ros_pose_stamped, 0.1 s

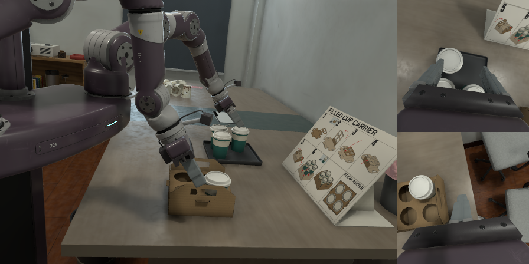R 347 150 153, 51 19 -84, 42 -90 6, 0. L 293 753 150, 57 28 -77, 47 -89 1, 87. Base. Camera 549 -488 493, -31 90 -31, 93 35 10
right_pose: {position: {x: 0.3468, y: 0.1497, z: 0.1529}, orientation: {x: -0.934, y: -0.216, z: -0.283, w: 0.035}}
right_gripper: {position: 0.0000}
left_pose: {position: {x: 0.2933, y: 0.7528, z: 0.1498}, orientation: {x: -0.914, y: -0.228, z: -0.328, w: 0.074}}
left_gripper: {position: 0.0865}
base: {forward: 0.0000, left: 0.0000, turn_left: 0.000}

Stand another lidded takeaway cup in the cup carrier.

right_pose: {position: {x: 0.3470, y: 0.1497, z: 0.1526}, orientation: {x: -0.934, y: -0.216, z: -0.283, w: 0.035}}
left_pose: {position: {x: 0.2875, y: 0.7882, z: 0.1438}, orientation: {x: -0.902, y: -0.267, z: -0.325, w: 0.094}}
base: {forward: -0.0001, left: 0.0000, turn_left: 0.000}
